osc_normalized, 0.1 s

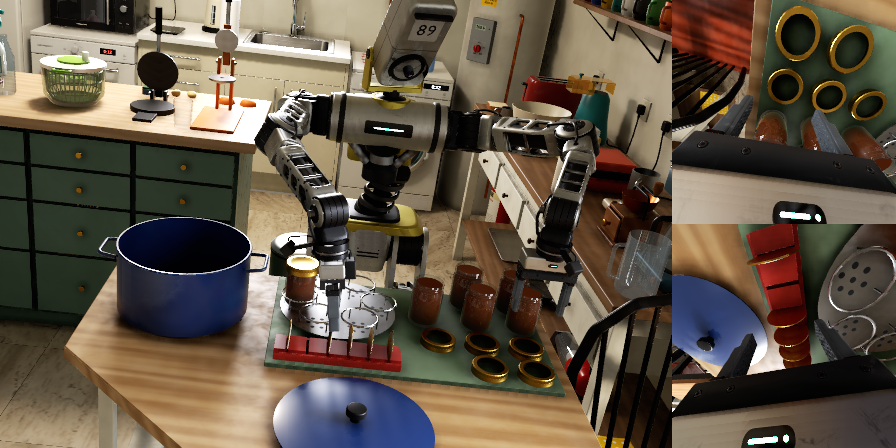R 628 -101 102, 12 15 -98, -99 -1 -13, 82. L 537 317 120, 0 0 -100, 0 -100 0, 83. Base. Camera 1859 -167 817, -92 4 -39, -1 99 12

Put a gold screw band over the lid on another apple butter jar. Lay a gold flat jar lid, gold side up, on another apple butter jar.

[0.000, 0.000, 0.000, 0.000, 0.000, 0.000, -0.49, -0.001, 0.003, -0.070, 0.000, 0.000, 0.000, -0.50, 0.000, 0.000, 0.000]
